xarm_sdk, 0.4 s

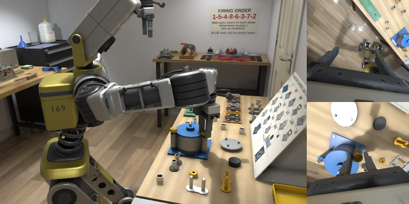R 432 -161 920, 0 0 -100, 10 -100 0, 36. L 339 340 1229, 0 0 -100, 0 -100 0, 110. Base. Camera 54 -972 1366, 21 91 -35, 97 -24 -3
right.set_servo_cartesian([432.0, -161.0, 919.9, -179.9, 0.1, 5.6])
right.set_gripper_position(276)
left.set_servo_cartesian([338.6, 340.2, 1229.3, 180.0, -0.1, 0.1])
left.set_gripper_position(850)
base.move(0.0, 0.0, 0.0)

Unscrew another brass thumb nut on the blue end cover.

right.set_servo_cartesian([432.2, -161.2, 920.6, -179.9, 0.1, -47.9])
left.set_servo_cartesian([338.6, 340.1, 1229.4, 180.0, -0.1, 0.1])
base.move(-0.2, 0.0, 0.0)
